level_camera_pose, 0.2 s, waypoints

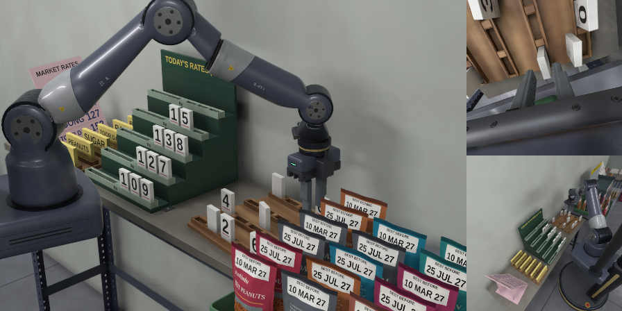R 159 660 1378, 1 100 0, 81 -1 59, 27. Base. Camera 762, -1 37 93, 100 2 0
R540665594501600500581499559027 B500500500

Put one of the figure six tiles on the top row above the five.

R540666594501600500581499558027
